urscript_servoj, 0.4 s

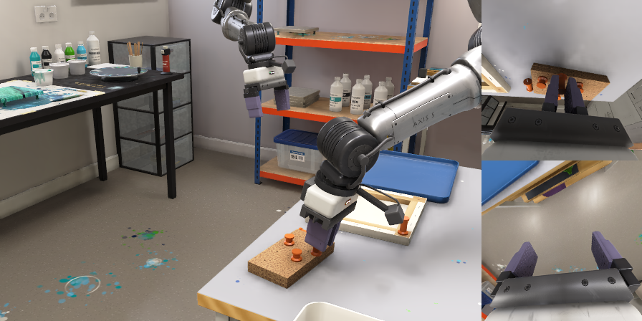R joints 19 33 -81 117 32 -74 -33, 201 -56 159, -10 24 -97, 92 38 0, 94. L joints -9 35 -13 82 46 -61 120, 331 398 53, 10 -19 -98, 88 47 0, 14. Torso joints 622. Base. Camera 757 1032 462, -38 -86 -34, -92 40 0
servoj([0.3391, 0.5836, -1.4205, 2.0472, 0.5591, -1.2986, -0.5748]) # right
rq_move(0) # right
servoj([-0.1533, 0.6172, -0.2264, 1.4393, 0.8006, -1.0664, 2.0926]) # left
rq_move(217) # left
set_torso([0.622])
set_base([0.000, 0.000, 0.0000])

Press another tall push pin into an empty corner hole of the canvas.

servoj([0.3397, 0.5863, -1.4200, 2.0492, 0.5601, -1.2990, -0.5753]) # right
servoj([-0.1140, 0.5968, -0.2764, 1.4430, 0.6586, -1.1454, 2.1913]) # left
rq_move(255) # left
set_base([0.000, 0.000, 0.0001])
